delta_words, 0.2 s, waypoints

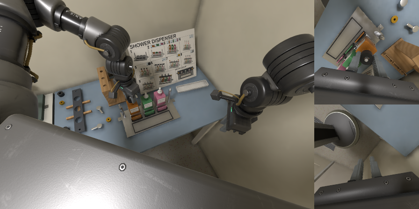R 247 442 181, 0 100 0, 33 0 94, 20. L -130 516 353, 0 100 0, -80 0 60, 33. Base. Camera 677, 0 85 52, 100 0 0

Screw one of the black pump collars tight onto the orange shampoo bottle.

R right 0 L down 7 close 33 B500500500
